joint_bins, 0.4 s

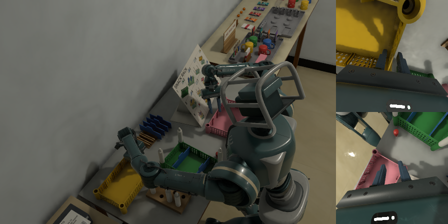R joints 70 69 -62 114 -61 99 -83, 330 -245 166, -35 38 -85, 74 67 -1, 34. L joints 83 15 -95 50 -82 94 -146, 552 142 34, -26 0 -96, 0 -100 -1, 28. Torso joints 265. Base. Camera -150 789 1291, 43 -57 -70, -85 -52 -10

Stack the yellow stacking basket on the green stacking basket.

128 128 128 128 128 128 128 78 128 128 128 127 128 128 128 0 128 128 128 128
